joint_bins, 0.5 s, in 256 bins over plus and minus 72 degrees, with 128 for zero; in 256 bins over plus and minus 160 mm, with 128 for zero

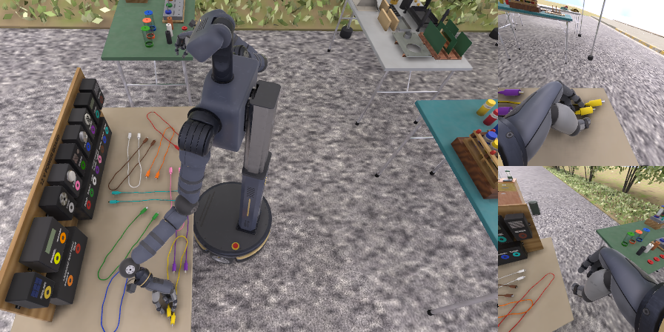R joints -20 51 46 128 74 -79 41, 407 -399 1116, 18 50 -85, 94 -34 0, 13, tips 15 27 124, 16 67 126, 6 43 74, -10 40 66, -22 39 60. L joints 5 14 67 70 -54 -94 158, 56 686 794, -35 62 -70, 87 48 0, 13, tips 15 -27 124, 16 -66 126, 6 -44 74, -10 -40 66, -21 -39 60. Torso joints 783. Base. Camera -222 804 2057, 10 -56 -82, -96 -26 6

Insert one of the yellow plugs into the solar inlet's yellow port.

128 128 128 128 128 128 128 34 128 128 128 128 128 128 128 128 128 128 128 128 128 128 128 128 128 128 128 128 128 128 0 128 123 128 129 135 128 128 128 128 128 128 128 128 128 128 128 128 128 128
